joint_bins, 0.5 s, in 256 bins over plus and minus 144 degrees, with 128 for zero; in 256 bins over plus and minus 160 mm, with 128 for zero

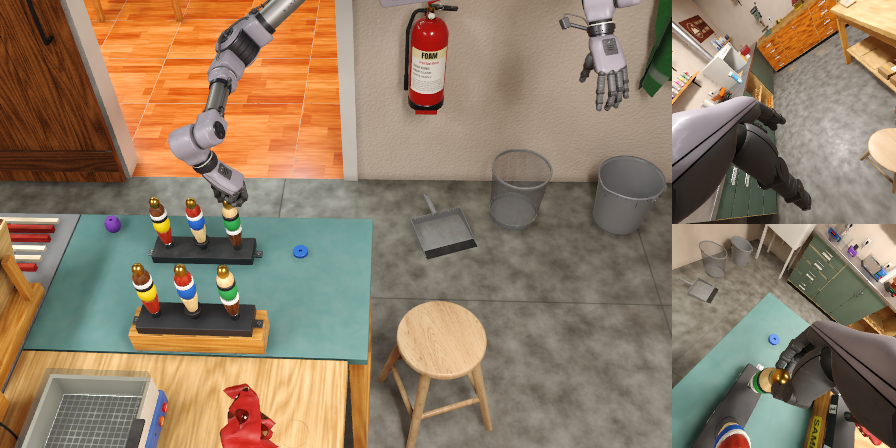R joints 6 57 72 81 -87 -92, 363 -603 223, -6 -20 -98, 24 95 -21, 20, tips 14 28 124, 22 62 126, 5 64 125, -12 43 55, -28 40 51. L joints 4 74 125 -122 71 -144, 418 341 433, 0 0 -100, -100 0 0, 96, tips 15 12 123, 26 -105 124, 5 -106 125, -16 -106 122, -40 -102 103. Torso joints 801. Base. Camera 1669 -507 1482, -67 10 -73, 19 98 -5

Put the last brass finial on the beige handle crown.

107 138 142 124 161 187 14 128 128 128 128 128 128 128 128 128 128 128 128 128 128 128 128 128 128 128 128 128 255 128 128 128 128 128 128 128 128 128 128 128 128 128 128 128 128 128 128 128
